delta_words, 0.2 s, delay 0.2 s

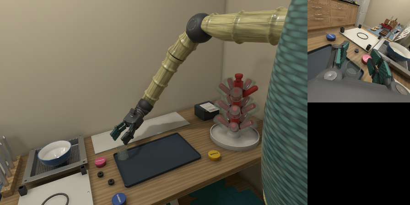R -217 545 810, -56 34 -76, -80 0 60, 62. Camera 673, -4 42 91, 100 9 0

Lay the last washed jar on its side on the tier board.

R left 1 down 22 near 1
